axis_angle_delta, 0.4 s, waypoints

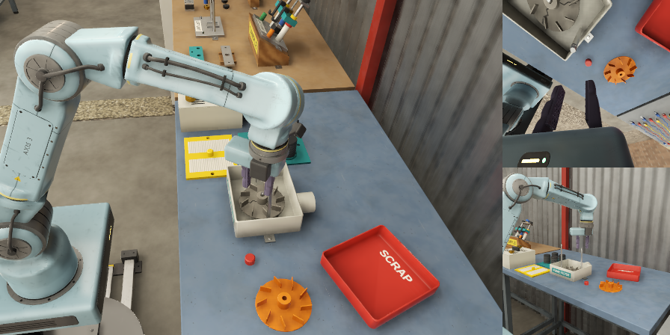R 559 -74 183, 0 1 -100, 83 -56 0, 34. Base. Camera 437 -581 715, 13 72 -68, 99 -15 3

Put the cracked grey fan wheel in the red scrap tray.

position: 2.7 8.2 -0.1; rotation: -0.01 0.00 1.00 6.4
base: 0.0 0.0 0.0
